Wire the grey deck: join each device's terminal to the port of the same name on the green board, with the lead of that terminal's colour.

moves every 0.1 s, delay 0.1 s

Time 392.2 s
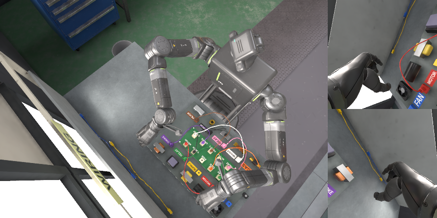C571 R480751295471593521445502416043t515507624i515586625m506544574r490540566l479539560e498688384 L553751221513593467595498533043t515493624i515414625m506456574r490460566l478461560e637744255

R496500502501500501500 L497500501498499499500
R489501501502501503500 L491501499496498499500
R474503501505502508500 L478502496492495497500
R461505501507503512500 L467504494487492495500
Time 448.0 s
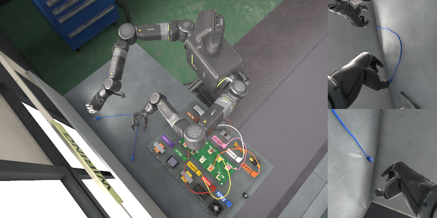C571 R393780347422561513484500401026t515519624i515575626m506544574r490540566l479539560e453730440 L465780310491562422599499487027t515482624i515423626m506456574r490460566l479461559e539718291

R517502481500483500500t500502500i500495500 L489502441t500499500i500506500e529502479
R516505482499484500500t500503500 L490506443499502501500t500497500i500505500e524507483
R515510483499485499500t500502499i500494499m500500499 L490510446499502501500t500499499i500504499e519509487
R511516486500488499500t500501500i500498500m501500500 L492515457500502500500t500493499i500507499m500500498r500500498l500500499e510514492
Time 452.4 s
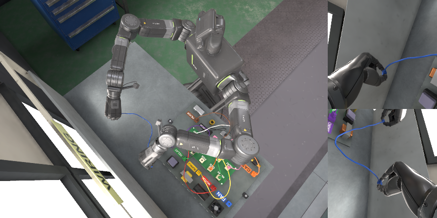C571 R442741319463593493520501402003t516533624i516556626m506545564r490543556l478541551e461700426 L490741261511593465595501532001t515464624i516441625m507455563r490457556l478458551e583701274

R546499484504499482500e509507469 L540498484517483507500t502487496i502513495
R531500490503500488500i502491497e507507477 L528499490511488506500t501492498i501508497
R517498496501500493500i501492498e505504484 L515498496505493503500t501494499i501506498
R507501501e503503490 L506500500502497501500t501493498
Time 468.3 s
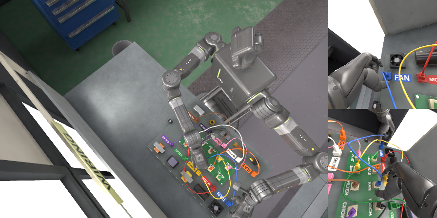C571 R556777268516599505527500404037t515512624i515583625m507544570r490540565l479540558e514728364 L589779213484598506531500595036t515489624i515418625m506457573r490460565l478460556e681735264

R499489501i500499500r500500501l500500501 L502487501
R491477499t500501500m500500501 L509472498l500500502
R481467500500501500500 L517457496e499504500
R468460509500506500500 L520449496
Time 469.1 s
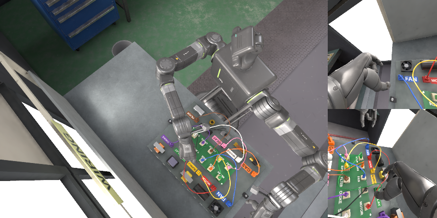C571 R537756277519598502508501400038t515510625i515583625m506544574r490540566l479539560e506716374 L598752211483598506531500595038t515489625i515417625m507456574r490460566l479460560e681736264

R456488551501525497500e475485554 L496483502
R457495553501526497500e478491558 L495492503
R457497554500526497500e483493557 L494496503
R457499555500526497500e487497557 L494499503
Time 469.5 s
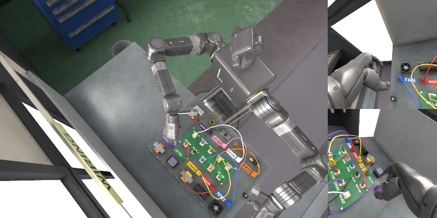C571 R519751298522597495472501404038t515510625i515583625m506544574r490540566l479539560e495708398 L596746211484599506531499595038t515489625i515417625m507456574r490460566l479460560e678734262

R458500555500526497500e492498554 L494500503
R458501555499527497500 L494500504
R458501555499527498500 L494500504
R458501554499526498500 L494499504
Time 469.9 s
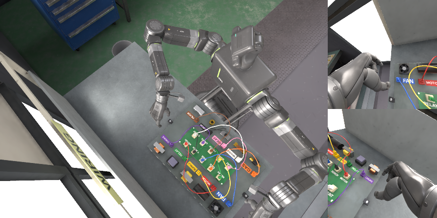C571 R501751320523596484438501421038t515510625i515583625m506544574r490540566l479539560e492707424 L593746212484599506531499595038t515489625i515417625m507456574r490460566l479460560e676732261

R458500554499526498500e505507547 L494500503
R457501554498526498500e508506544 L494500503
R457500553498526499500e510506542 L495500503
R456501553498526499500e511508539 L496499503
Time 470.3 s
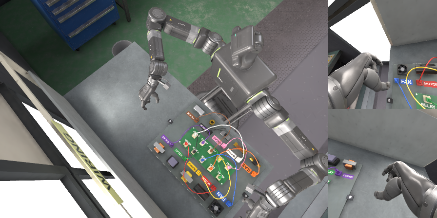C571 R484751342517595474414502449038t515510625i515583625m506544574r490540566l479539560e495709445 L590746213484599506531499595038t515489625i515417625m507456574r490460566l479460560e675731260

R456500552498526499500 L497500503
R457500550498525499500
R458500548498524500500
R465501540498520500500
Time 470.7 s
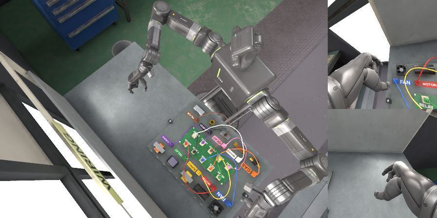C571 R466751362508594466401502483038t515510625i515583625m506544574r490540566l479539560e500713461 L589746213484599506531499595038t515489625i515417625m507456574r490460566l479460560e674731259

R473500531499516500500
R483500519499510500500
R491500510500505500500
R498501503500502501500
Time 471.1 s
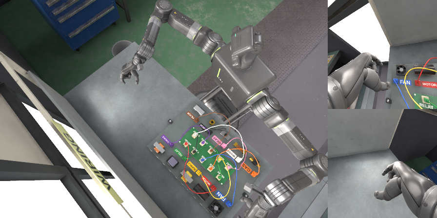C571 R455751373501593463400502503038t515510625i515583625m506544574r490540566l479539560e503716468 L589746213484599506531499595038t515489625i515417625m507456574r490460566l479460560e674731259

R500500501
R501500501500500500500
R501500501
hold
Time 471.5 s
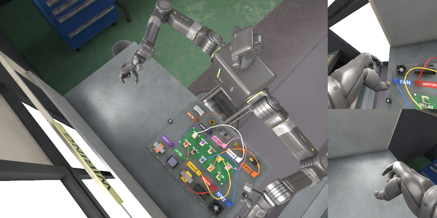C571 R455751374500593463400502504038t515510625i515583625m506544574r490540566l479539560e503716468 L589746213484599506531499595038t515489625i515417625m507456574r490460566l479460560e674731259

hold
hold
R501501500
hold
R501501500
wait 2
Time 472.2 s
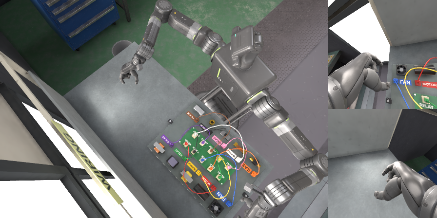C571 R455751374500593463400502504038t515510625i515583625m506544574r490540566l479539560e503716468 L589746213484599506531499595038t515489625i515417625m507456574r490460566l479460560e674731259

hold
hold
hold
hold
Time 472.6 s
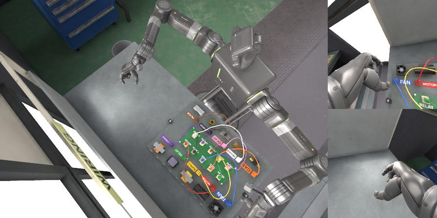C571 R455751373500593463400502504038t515510625i515583625m506544574r490540566l479539560e503716467 L589746213484599506531499595038t515489625i515417625m507456574r490460566l479460560e674731259

hold
hold
hold
hold
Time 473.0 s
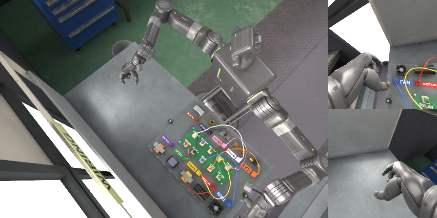C571 R455751373500593463400502504038t515510625i515583625m506544574r490540566l479539560e503716467 L589746213484599506531499595038t515489625i515417625m507456574r490460566l479460560e674731259

done
